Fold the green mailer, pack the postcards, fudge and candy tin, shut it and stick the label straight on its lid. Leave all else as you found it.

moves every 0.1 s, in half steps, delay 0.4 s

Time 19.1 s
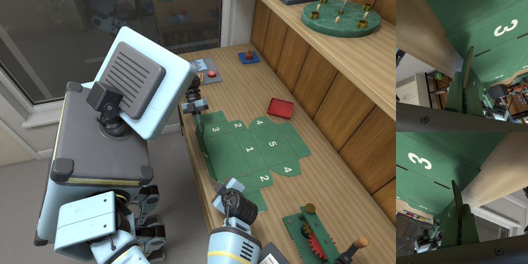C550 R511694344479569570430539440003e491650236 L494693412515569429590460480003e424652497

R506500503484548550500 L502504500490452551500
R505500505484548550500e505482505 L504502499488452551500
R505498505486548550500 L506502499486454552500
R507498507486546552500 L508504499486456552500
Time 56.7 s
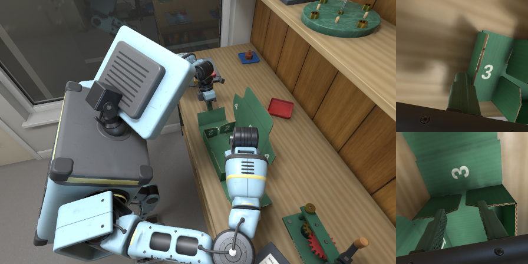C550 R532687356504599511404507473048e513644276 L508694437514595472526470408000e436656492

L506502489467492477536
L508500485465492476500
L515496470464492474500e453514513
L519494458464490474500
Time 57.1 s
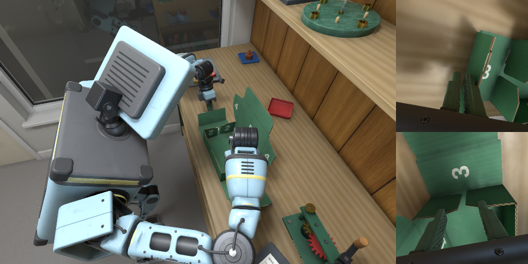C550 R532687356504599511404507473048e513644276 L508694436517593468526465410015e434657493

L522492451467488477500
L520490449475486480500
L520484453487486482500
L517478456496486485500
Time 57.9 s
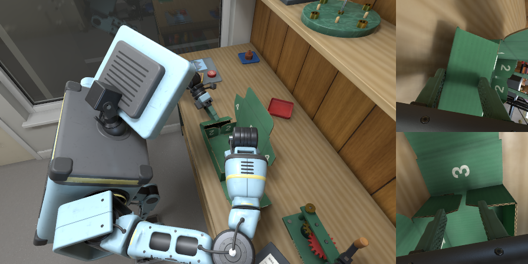C550 R532687356505599511404507473049e513644276 L514691422551561439518423439051e421664497

L512496474507496497500
hold
hold
L502502498
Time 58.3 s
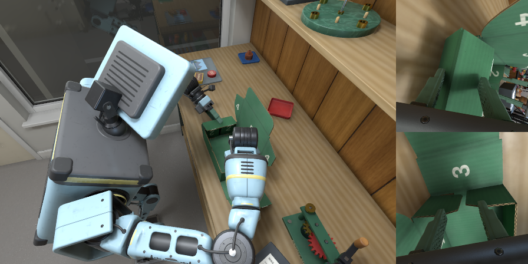C550 R532687356505599511404507473048e513644276 L517686413562558447518424437051e427664495

L502502498e502492500
hold
hold
L507508495508502503489
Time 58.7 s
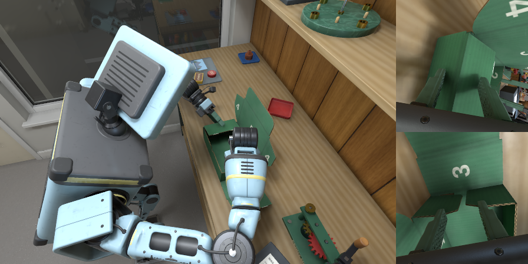C550 R532687356505599511404507473048e513644276 L518685410563559450518426436051e431664493

L512512490517504505500
L512514490531502507500
L509514491545498507500
L507518493551496508500
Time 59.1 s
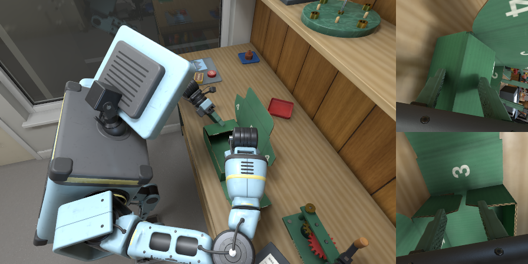C550 R532687356505599511404508473048e513644276 L518685410563559450518426436051e431663494

L505522495552496506500
L504526499552496506500
L502526502552496506500
L498528512551498508500e554472454
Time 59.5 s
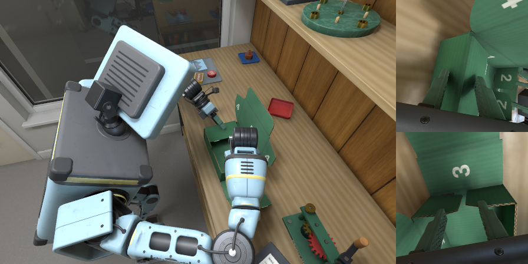C550 R532687356505599511404508473048e513644276 L520687409560571464520442421040e441661489

L497530518549500510500
L498520514532500505500
L499510508
L499506506502498502500
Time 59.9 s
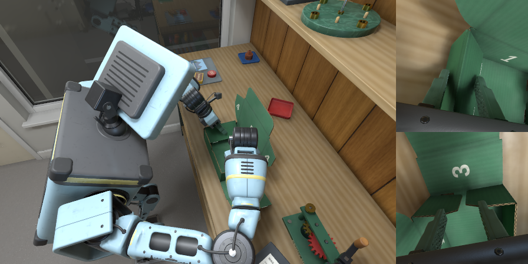C550 R532687356504599511404507473049e513644276 L521692408558582495525477406040e455656480

hold
hold
hold
hold
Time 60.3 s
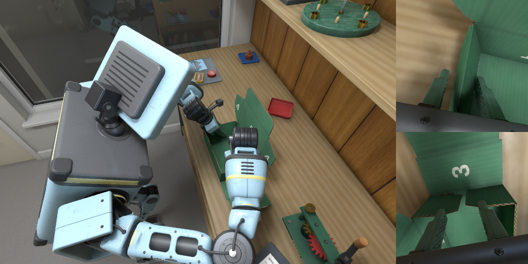C550 R532687356504599511404507473048e513644276 L520695410555582514525500403040e461652474

hold
hold
L501506504502500502468
L501508504504500503500
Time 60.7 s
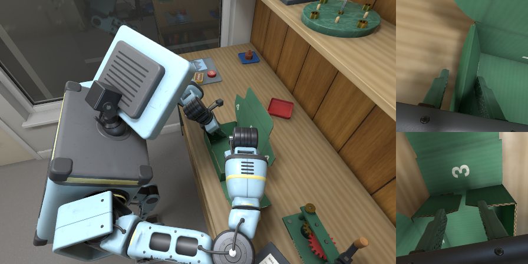C550 R532687356504599511404507473048e513644276 L520695410555583515525500403040e461652474

L501508506506500503500
L501508506508500503500
L502510500508500503500
L502512500510498504500
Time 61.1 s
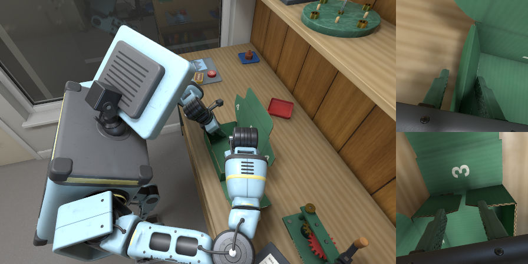C550 R532687356504599511404507473048e513644276 L520695410554583515525501403036e461652474

L502520498
L502530498
L503538496
L501544496
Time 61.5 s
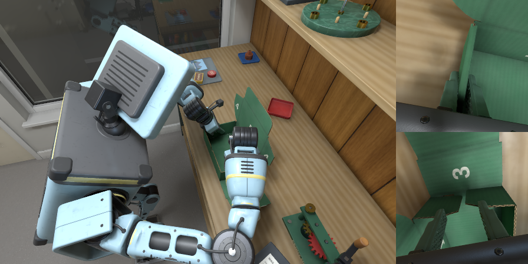C550 R531687356504599511404507472049e513644276 L520696412554583517524504403012e461652474

L501542496
L501544496
hold
L503540494
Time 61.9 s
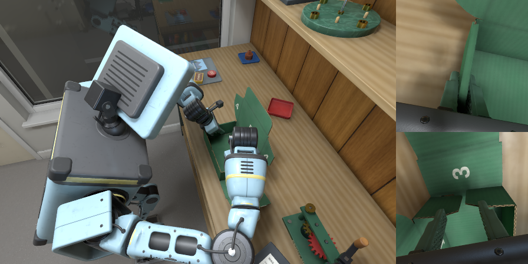C550 R531687356504599511404507472049e513644276 L520698412554582518524505403012e461653474

hold
hold
R503502496 L503540496512498500507
R503488496 L502542498516498501500
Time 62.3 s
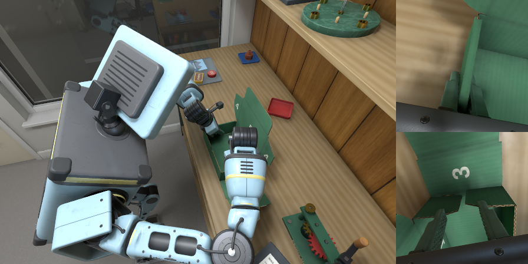C550 R531687356504599511404507473049e513644276 L519699412553583518525505403011e461654474

R502474498 L503542496514498500500
R502468498 L505536497511498498500
R504480499
hold
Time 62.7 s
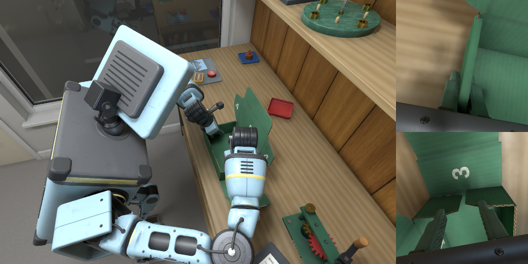C550 R531687356504599510404507473049e513644276 L519699412552583519525506403014e462654474

L507536495
hold
hold
L507538495
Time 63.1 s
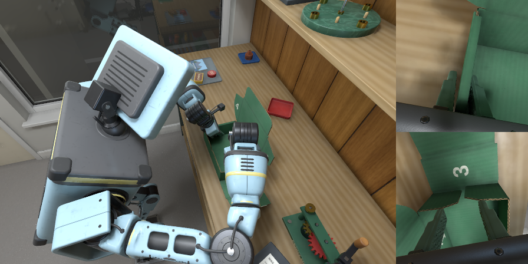C550 R531682356504599510404507472049e513641277 L519700413549584521523511403018e463653472

L507538495507496493500
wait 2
L507536495
L507524495503496492500
L507512495501496492500
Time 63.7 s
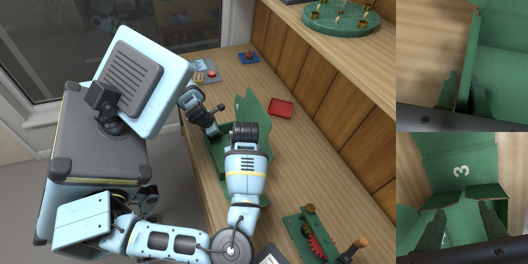C550 R531681356504599510404507472049e513641277 L519700413549584522523511403018e463653472

L507510495
hold
L504512499
hold
hold
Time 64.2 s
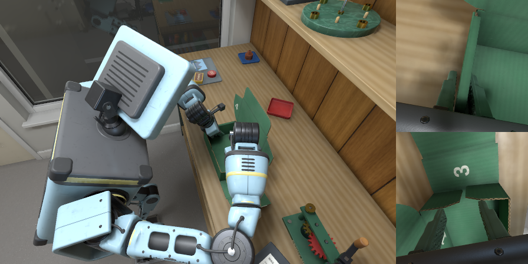C550 R532682356504599510404507472049e513641277 L519700412550584521523510403018e463653473

hold
hold
R502504500
hold
hold
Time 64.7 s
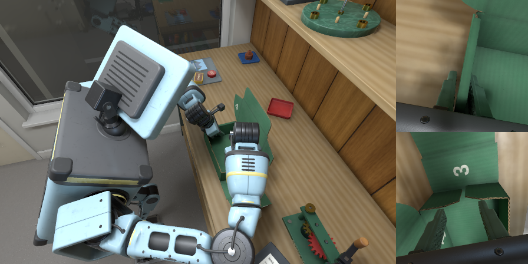C550 R532682356504599510404507472049e513641277 L519700412551583522524511404018e463653472

hold
R508496475500470498460
R514490450500442498460
R516488436501430496460
R516490438499430496472
R516494438499430496500
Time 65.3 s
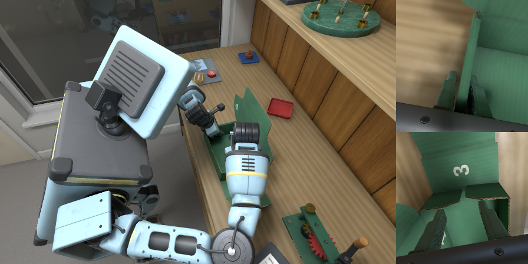C550 R532682356504599510404507472049e513641277 L519700412551583522524511404018e463653472

R516500438501430496500
R516512438501430496500
R516524438501430494500e479512454
R518536438501430494500
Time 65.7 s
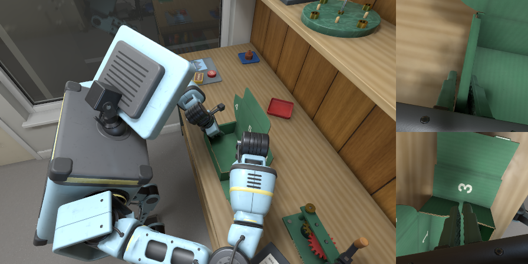C550 R534679344501599512427509432000e510643267 L519700412551583522525511404018e463653472

R518544440501430492500
R517556444501436492500
R516560452501446494500
R511560469501464496500
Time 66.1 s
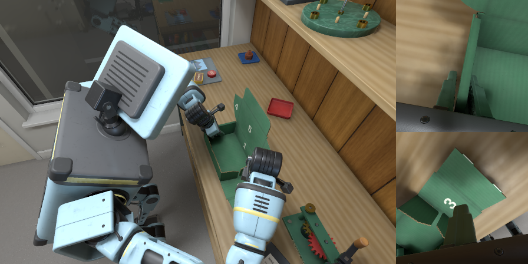C550 R538682330498599513471512405000e506646257 L519700412551583522525511404018e463653472

R506556487500482498500
R499542504
R497524516
R495502519
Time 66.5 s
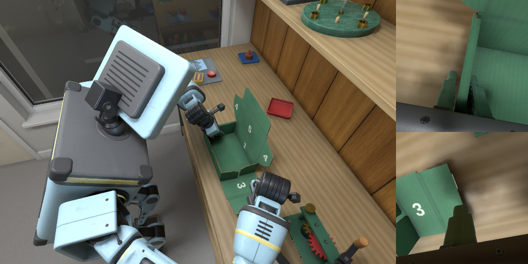C550 R541692318497599513518514403000e501652248 L519700412551583522525511404018e463653472

R497484522502500500500
R493478531508500503500
R489480541515500505500
R486486550524500502500
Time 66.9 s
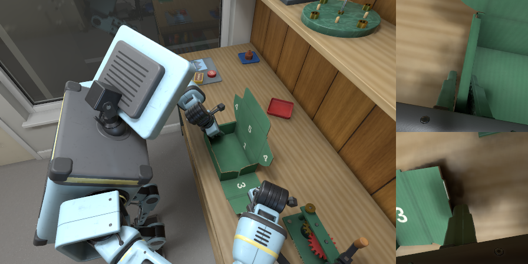C550 R541701318497599513526514404000e500655247 L519700412551583522525511404018e463653472

R486490550527500498500e495504493
R493490529519502497500
R498496512
hold
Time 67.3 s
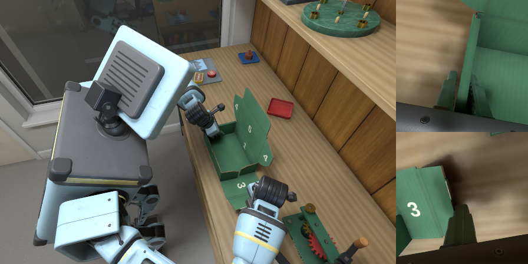C550 R540696323496598518525519405000e501654249 L519700412551583522524511404018e463653472

hold
R501500504512502498540
R501498506525504494540
R501496508530506493540
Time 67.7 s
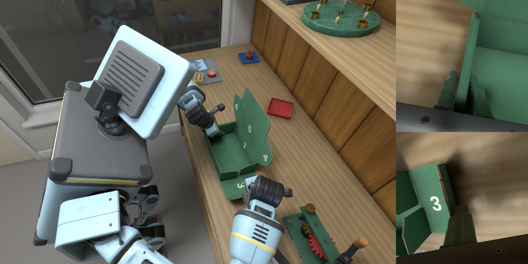C550 R538695330497595531524531408000e501655248 L519700412551583522525511404018e463653472

R499494518532506493540
R500490528533508493535
R495484542536510492500
R494482552534512491500
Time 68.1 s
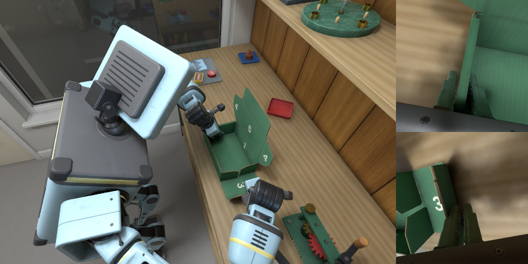C550 R538695329500592539523538410015e498656244 L519700412551583522525511404018e463653472

R493484554530512493500
R493486554528512492500
R491490553526512492500e500506500
R492494551519512493500e507504507
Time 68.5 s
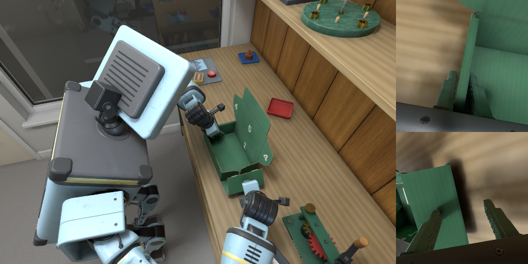C550 R537692336508580560521557421065e493660239 L519700412551583522525511404018e463653472

R490494551513510492500e514510516
R490494551511508494500
R490498547509508495500
R495500530
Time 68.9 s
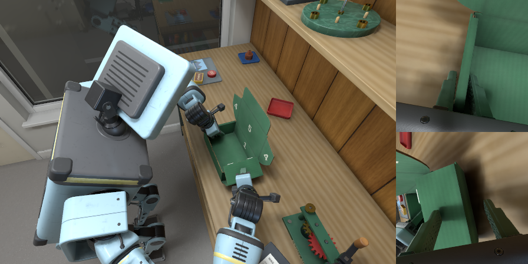C550 R535689347519565574518571432065e492662238 L519700412551583523525511404018e463653472

hold
hold
hold
R502504502488500496475
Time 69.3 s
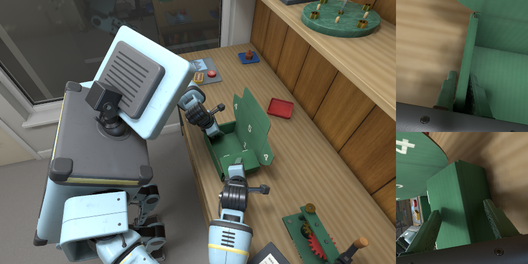C550 R533687357527557578517576438065e495665242 L519700412550583523525511404018e464653472

R501506506477498492500
R503510509463500488500
R503512509456504485500
R500516510452504482500
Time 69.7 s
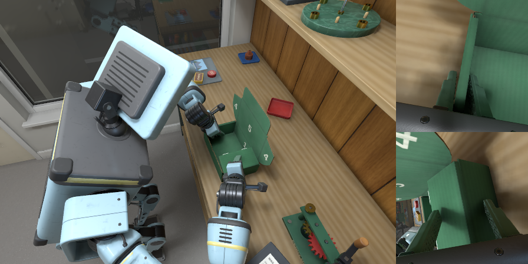C550 R533687359528557578517577438065e496665243 L519700412551583523525511404018e464653472

R503522509453504480500
R503528505453504478497
R504530501453502480496e531472570
R506532491451502480500e526472565
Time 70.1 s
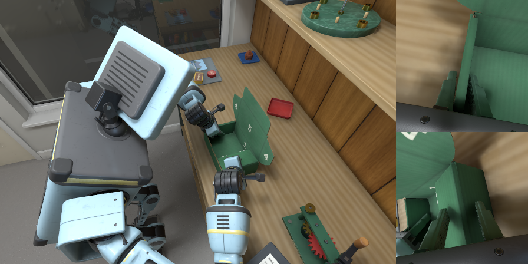C550 R533688359534571562522558421041e502661251 L519700412551583523525511404018e463653472

R509534483454502483503
R506524487471500489500
R503510492
hold
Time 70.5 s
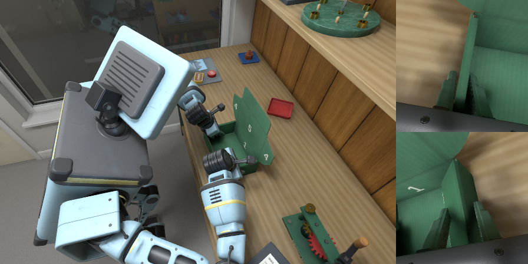C550 R533692360547582533526523406037e510656265 L519700412550583523525511404018e464653472

R503506496498502502500
hold
hold
hold
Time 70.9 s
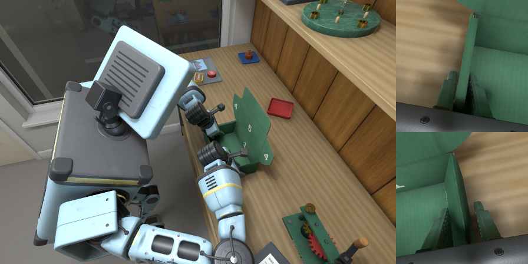C550 R534696358555582516528500404037e512653273 L519700412550583523525511404018e464653472

R502502498
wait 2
R502504498498500500468
R503506496496500499500
R505508495494500499500
R507508493492502499500
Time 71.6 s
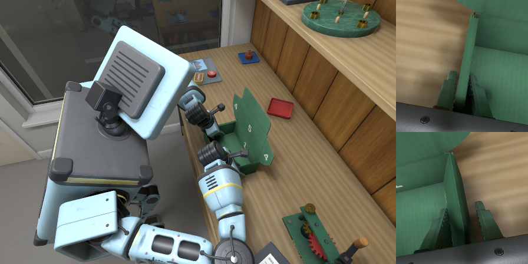C550 R534697358554583515527500404040e512653273 L519700412551583523525511404018e464653472

R502510498492500499500
R502512500490500498500
R502520500
R502528502
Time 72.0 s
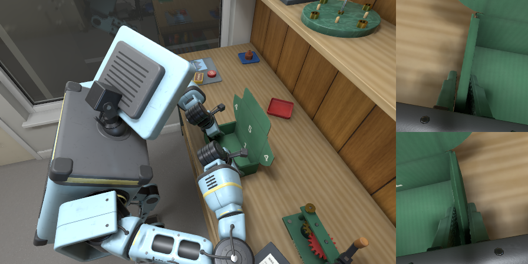C550 R534697357555583513527498404014e512653273 L520700412550583523525511404018e464653471

R502536502
R499540504
R499540504
R499544504
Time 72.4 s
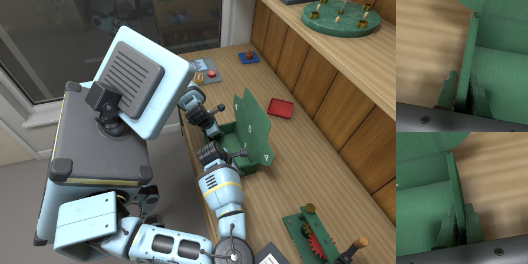C550 R534697357556582512528495404011e513653274 L520700412551583523525511404018e464653471

R499544504
hold
hold
hold
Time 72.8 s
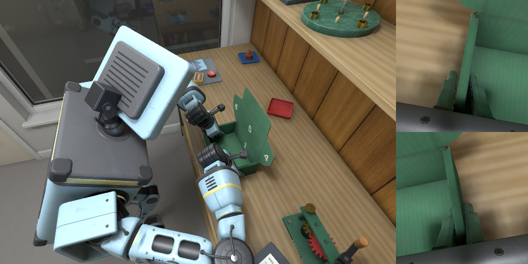C550 R535700356556582512527495404011e513654274 L520700412551583523525511404018e464653471

R503540505491500494507
R504544503487500492500
R504544503487500492500
R503542505
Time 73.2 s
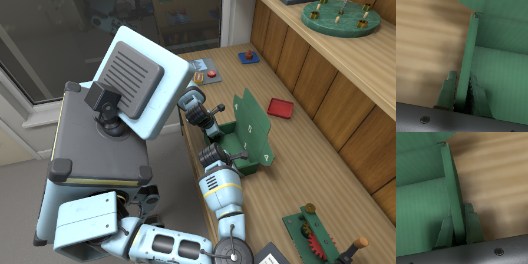C550 R534701356554584511527495404011e513654274 L520700412550583523525511404018e464653471

hold
hold
hold
hold
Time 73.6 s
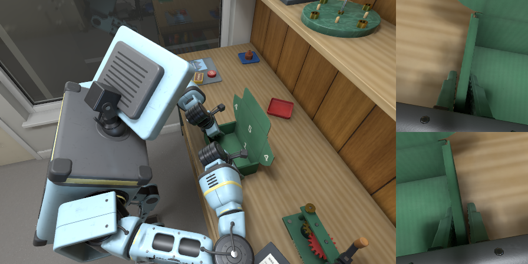C550 R534701356554584507528490405018e513654276 L520700412550583523525511404018e464653471

R505542507
hold
hold
R504502503500500500500 L504504503500500500500
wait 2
R502504500
hold
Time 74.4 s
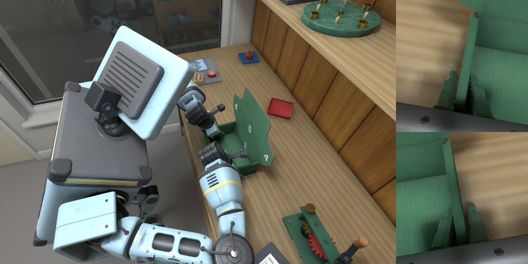C550 R534702356552585507529490405018e513654276 L519700412550583523525511404018e464653471

R500500502503502494522 L500496500496500497540
R497490504509504491500 L500480498490498496540
R495472503513504492500 L500460498488498496540
R496446501513502494500 L500440498490498496540
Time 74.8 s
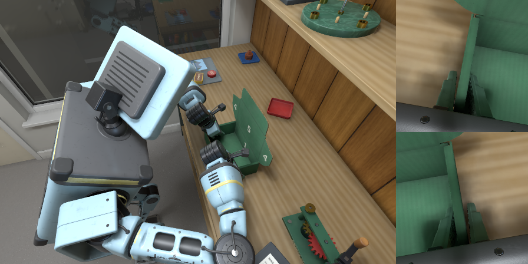C550 R535701356552585507529490405018e513653276 L520700412550584523525512404018e464653471

R496430499508500499500 L498430500492498499540
R495430495506500503500 L494430501494500501535
R484438483503500509500 L481436507493500505500
R469450465499500516500 L461448516492500513500
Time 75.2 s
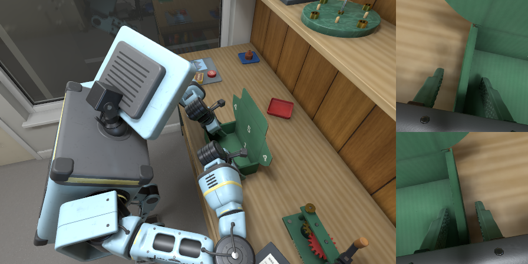C550 R534697357556582511526495404040e513653275 L520694412551584519526506404062e463652473

R456462444494500523500 L437462524490500523500
R445476428491500531500 L416472531491500531500
R436484419490500535500 L401478537490500535500
R431486412490500537500 L397480538490500537500
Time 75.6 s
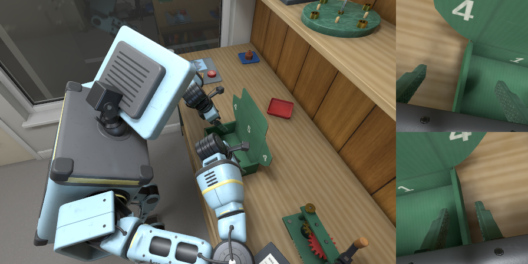C550 R532682354552584514526499404040e512646272 L517679413549586515527501404104e461645475

R443488428491500531500 L416486531491500531500e444468532
R470494463 L455494517
hold
hold
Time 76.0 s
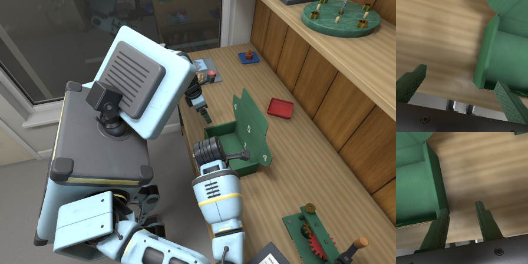C550 R519677339532594509527500404040e508643261 L498673420529595508527500404104e452642482

R502502500500502502500
hold
hold
R500500500 L500500500
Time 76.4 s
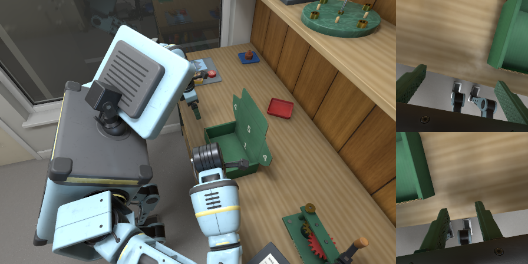C550 R513676331522597506527500404040e504642254 L490672423519598505526500404104e444637486

hold
R498498500
hold
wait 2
B500502500
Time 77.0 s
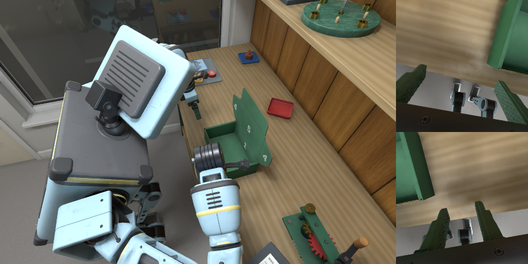C550 R514676331522597506526500403040e504642254 L490672423519598506527500404104e445637486

B501507500
B502516500
B503523500
B503528500
B503529500
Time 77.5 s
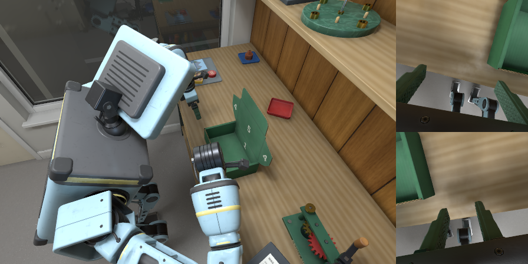C550 R513675332522597506526500403040e504642254 L490672423519598506527501404104e445637487

R500500498 B503526500
B502520500
B501511500
hold
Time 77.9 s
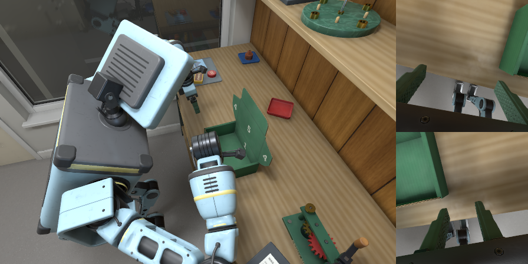C550 R512675342522597506526500403040e503642263 L488672434519598506527501404104e444637495

hold
hold
hold
hold
